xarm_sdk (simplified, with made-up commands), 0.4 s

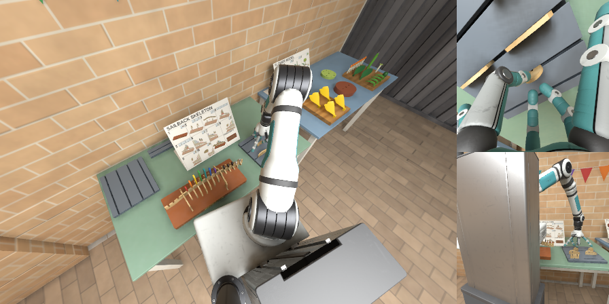R 524 -313 74, 0 0 -100, 97 24 0, 22, tips 0 -19 147, 110 -36 132, 11 16 147, -11 15 146, -112 -37 129. Base. Camera 7 155 913, 51 -23 -83, -41 -91 0
arm.set_servo_cartesian([524.4, -313.2, 74.4, -179.9, -0.1, 103.9])
arm.set_gripper_position(121)
arm.move_thumb(0.0, -19.1, 146.8)
arm.move_index(110.3, -35.8, 131.5)
arm.move_middle(11.1, 15.9, 146.9)
arm.move_ring(-11.2, 15.5, 146.1)
arm.move_little(-112.3, -36.8, 129.2)
base.move(0.0, 0.0, 0.0)

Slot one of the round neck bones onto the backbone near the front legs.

arm.set_servo_cartesian([524.6, -313.3, 54.9, -180.2, 0.1, 103.9])
arm.set_gripper_position(45)
arm.move_thumb(0.0, -10.5, 146.9)
arm.move_index(112.3, -36.8, 129.5)
arm.move_middle(6.3, 9.3, 147.1)
arm.move_ring(-7.7, 9.8, 147.1)
arm.move_little(-112.3, -36.9, 129.1)
